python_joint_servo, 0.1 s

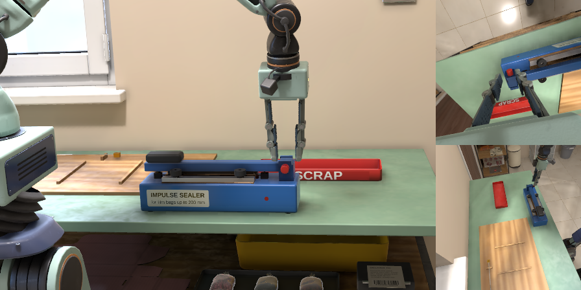R joints 55 46 -10 85 23 47 -77, 346 -500 138, 18 1 -98, 1 100 1, 36. Torso joints 417. Base. Camera -1110 -613 504, 96 17 -23, 16 -99 -5
arm.servo_j([0.963, 0.808, -0.182, 1.490, 0.409, 0.813, -1.346])
arm.gripper.move(0.036)
torso.move(0.417)
base.move(0.000, 0.000, 0.000)

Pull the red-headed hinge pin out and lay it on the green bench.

arm.servo_j([0.965, 0.805, -0.179, 1.507, 0.412, 0.800, -1.352])
